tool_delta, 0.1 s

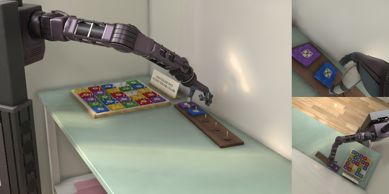R 204 660 1723, 0 100 0, 92 0 39, 69, tips 13 -1 104, 20 80 105, 6 80 105, -8 34 56, -18 33 50. Base. Camera 717, 0 34 94, 100 1 0

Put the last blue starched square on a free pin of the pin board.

R500500516500500500501t500500500i500501500m500501500l500500501
